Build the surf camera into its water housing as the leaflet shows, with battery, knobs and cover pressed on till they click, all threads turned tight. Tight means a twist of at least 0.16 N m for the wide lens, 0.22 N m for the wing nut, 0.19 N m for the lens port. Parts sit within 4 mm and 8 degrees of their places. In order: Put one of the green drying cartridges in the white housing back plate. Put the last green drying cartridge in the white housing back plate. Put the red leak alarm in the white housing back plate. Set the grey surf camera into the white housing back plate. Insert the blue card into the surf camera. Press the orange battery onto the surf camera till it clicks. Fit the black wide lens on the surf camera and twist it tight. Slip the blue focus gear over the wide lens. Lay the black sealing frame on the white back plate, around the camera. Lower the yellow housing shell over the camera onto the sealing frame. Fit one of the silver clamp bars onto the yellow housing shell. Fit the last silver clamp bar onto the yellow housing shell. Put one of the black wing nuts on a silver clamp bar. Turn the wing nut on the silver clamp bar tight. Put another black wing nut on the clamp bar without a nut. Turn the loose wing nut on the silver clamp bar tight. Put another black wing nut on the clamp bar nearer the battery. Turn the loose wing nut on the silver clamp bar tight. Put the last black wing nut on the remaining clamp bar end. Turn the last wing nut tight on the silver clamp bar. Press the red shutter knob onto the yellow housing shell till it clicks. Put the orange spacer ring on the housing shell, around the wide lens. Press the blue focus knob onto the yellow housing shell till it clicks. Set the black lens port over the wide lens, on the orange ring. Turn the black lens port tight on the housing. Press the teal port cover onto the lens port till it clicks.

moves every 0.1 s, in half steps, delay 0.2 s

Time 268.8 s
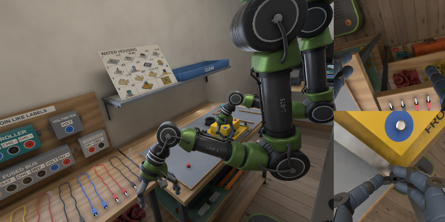C520 R568626451508600500599492493014t500484644i512514646m488514646e658583414 L475613352500600499408499462109t500564646i512437647m488437647e573584348

R500506500
hold
hold
hold
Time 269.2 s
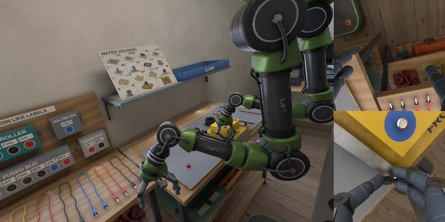C520 R568627451508600500599492493013t500485644i512514646m488515646e658583414 L475613352500600499408499462109t500564646i512437647m488437647e573584348

R501500501t500511496i500491496m500490496
R501498501t500503499i500498499m500498499
Rt500494501i500507500m500506500
R500494500t500491502i500510501m500508501
R500486500t500490502i500510501m500509501
R506476497t500494501i500507500m500507500
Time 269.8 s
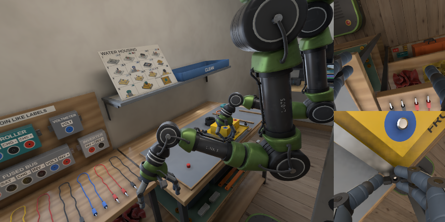C520 R568627451508600500599492493022t500480645i512519646m488519646e658583414 L475613352500600499408499462109t500564646i512437647m488437647e573584348

R523470489501500510500t500498500i500502500m500503500
R541472476501500521500m500500499
R551484469501500527500m500499500
R549498467501500527500
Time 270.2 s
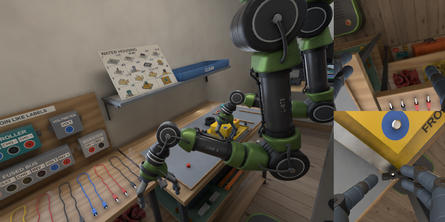C520 R570623450504600501600496493034t500474645i512525647m488525646e662582412 L475613352500600499408499462109t500564646i512437647m488437647e573584348

R535514476500500520500t500501500
R517522489
R494520500
R479512510
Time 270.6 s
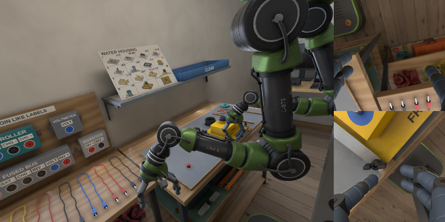C520 R576624446492600501599508494033t500475645i512524647m488524647e674577405 L476613351500600499408499462109t500564646i512437647m488437647e573584348

R473504521
R477502528
R490500535
R501500538
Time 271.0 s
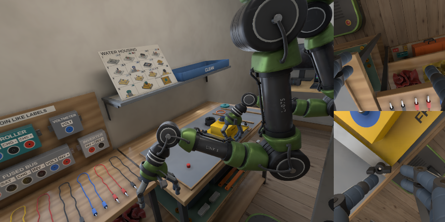C520 R572626449491600500599509493032t500476645i512524647m488524647e670578406 L475613352500600499408499462109t500564646i512437647m488437647e573584348

R514500537t500499500
R526500531t500499500
R535500518
R541500507
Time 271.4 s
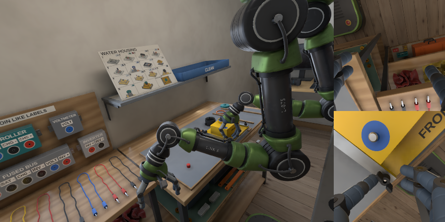C520 R573626454491600500599509494034t500474646i512524647m488524647e666579404 L475613351500600499408499462109t500564646i512437647m488437647e573584348

R540500491t500502500
R537500480
R525500469t500504499
R515500462t500505499
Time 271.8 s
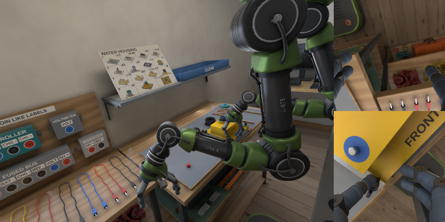C520 R579626454491600501599509493036t500471646i512524647m488524647e669577399 L475613352500600499408499462109t500564646i512437647m488437647e573584348

R500500458t500506499
R486500460t500505499
R473500468500498500500
R465500479t500499500
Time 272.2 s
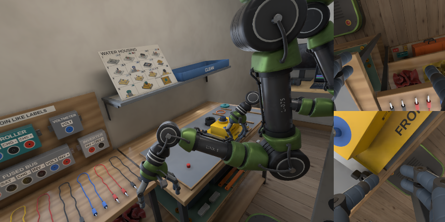C520 R580626449491600501599509493030t500478645i512524647m488524647e674575400 L476613352500600499408499462109t500564646i512437647m488437647e573584348

R460500494t500497501
R460500509t500496501
R468500521t500494501
R476500533t500493502
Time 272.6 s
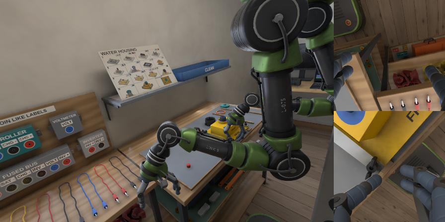C520 R575626447491600501599509494027t500480644i512524647m488524647e673577405 L476613352500600499408499462109t500564646i512437647m488437647e573584348

R490500538t500493502
R503500540t500494502
R517500537
R528500528
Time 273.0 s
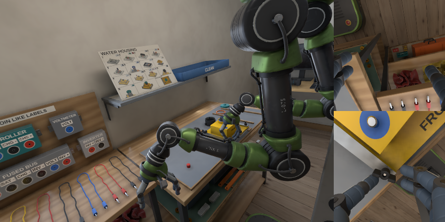C520 R572626452491600501599509494034t500473646i512524647m488524647e668579405 L475613351500600499408499462109t500564646i512437647m488437647e573584348

R535500515t500500499
R540500503t500502499
R538500487t500504499
R534500477t500506499
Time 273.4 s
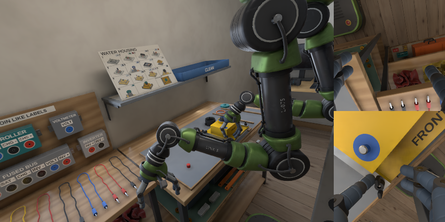C520 R576626455491600501599509494038t500469646i512524647m488524647e667578401 L475613352500600499408499462109t500564646i512437647m488437647e573584348

R523500466t500507499
R511500460t500508498
R497502455t500507498
R483500460
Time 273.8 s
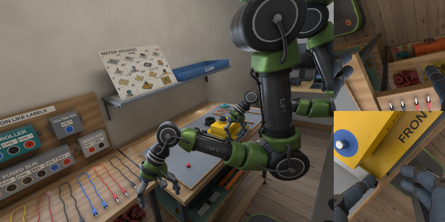C520 R580626452491600501599509493033t500474646i512524647m488524647e672576398 L475613352500600499408499462109t500564646i512437647m488437647e573584348

R472500472
R465500485t500499501
R470500493t500497501
Rt500495502
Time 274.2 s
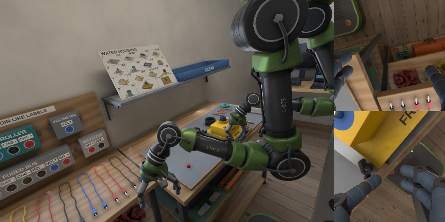C520 R577626447491600501599509494027t500480644i512524647m488524647e675576403 L476613352500600499408499462109t500564646i512437647m488437647e573584348

Rt500494502
Rt500493502
Rt500493502
Rt500493501
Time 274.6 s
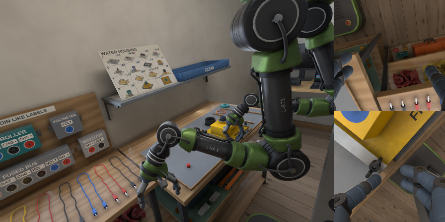C520 R575626446491600501599509494030t500478645i512524647m488524647e674577405 L476613352500600499408499462109t500564646i512437647m488437647e573584348

hold
hold
R497500503
R489500509
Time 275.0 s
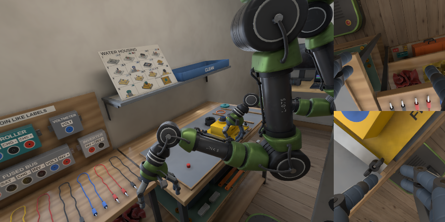C520 R575626446491600501599509494034t500474646i512524647m488524647e674577405 L476613352500600499408499462109t500564646i512437647m488437647e573584348

R480500514
R477500526
R483500534t500498500
R496500538t500499500
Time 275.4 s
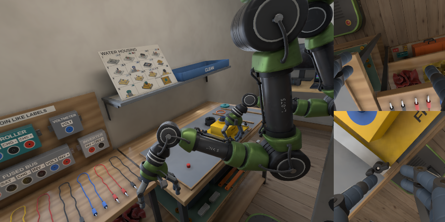C520 R573626448491600501599509494034t500473646i512524647m488524647e671578406 L476613351500600499408499462109t500564646i512437647m488437647e573584348

R509500537
R521500532t500501500
R533500524
R538500510t500502500
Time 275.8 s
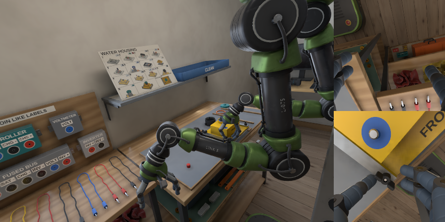C520 R573626454491600501599509494036t500472646i512524647m488524647e667579404 L475613352500600499408499462109t500564646i512437647m488437647e573584348

R540500497t500503500
R535500484t500504500
R530500473t500505499
R520500463t500507499
